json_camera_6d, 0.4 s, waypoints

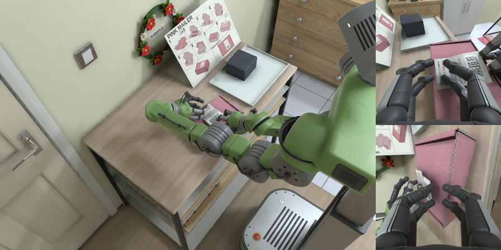R 154 -10 1407, -44 -3 90, 55 78 29, 16, tips 18 -16 147, 18 16 146, -18 16 147, -18 -16 147. L 61 -79 1463, 76 -10 65, 52 69 -50, 16, tips 18 16 147, 18 -16 147, -18 -16 146, -18 14 146. Base. Camera 1265, -8 -57 -82
{"right": {"position": [0.154, -0.010, 1.407], "rotation": [0.710, -0.623, 0.328, 0.551, 0.782, 0.291], "gripper": 0.016, "thumb": [0.018, -0.016, 0.147], "index": [0.018, 0.016, 0.146], "middle": [-0.018, 0.016, 0.147], "ring": [-0.018, -0.016, 0.147]}, "left": {"position": [0.061, -0.079, 1.463], "rotation": [0.397, -0.716, -0.574, 0.522, 0.691, -0.501], "gripper": 0.016, "thumb": [0.018, 0.016, 0.147], "index": [0.018, -0.016, 0.147], "middle": [-0.018, -0.016, 0.146], "ring": [-0.018, 0.014, 0.146]}, "base": [0.000, 0.000, 0.000]}

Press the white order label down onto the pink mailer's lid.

{"right": {"position": [0.160, -0.018, 1.380], "rotation": [0.710, -0.623, 0.328, 0.552, 0.782, 0.290], "gripper": 0.015, "thumb": [0.018, -0.016, 0.147], "index": [0.018, 0.016, 0.146], "middle": [-0.018, 0.016, 0.146], "ring": [-0.018, -0.015, 0.147]}, "left": {"position": [0.061, -0.076, 1.467], "rotation": [0.403, -0.714, -0.573, 0.520, 0.694, -0.499], "gripper": 0.016, "thumb": [0.018, 0.016, 0.147], "index": [0.018, -0.016, 0.147], "middle": [-0.018, -0.016, 0.147], "ring": [-0.018, 0.010, 0.145]}, "base": [0.000, 0.000, 0.000]}
